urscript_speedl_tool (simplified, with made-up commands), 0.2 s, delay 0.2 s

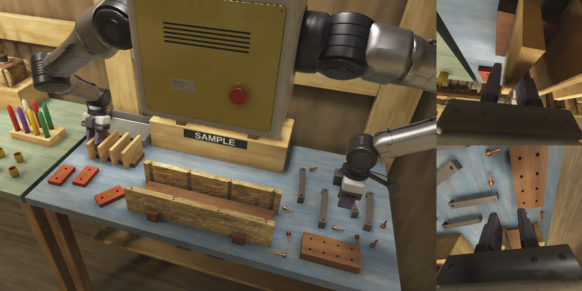R 377 700 688, 0 100 1, -29 1 -96, 27. L -472 812 1105, -14 91 -40, 95 0 -33, 26. Base. Camera 888, 1 60 80, 100 -2 0

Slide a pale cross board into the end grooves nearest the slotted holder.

right: speedl(in_tool([0.000, 0.000, 0.000, 0.00, 0.00, 0.00]), a=5)
right: rq_move(182)
left: speedl(in_tool([0.000, 0.000, 0.000, 0.00, 0.00, 0.00]), a=5)
left: rq_move(255)
set_base([0.000, 0.000, 0.00])
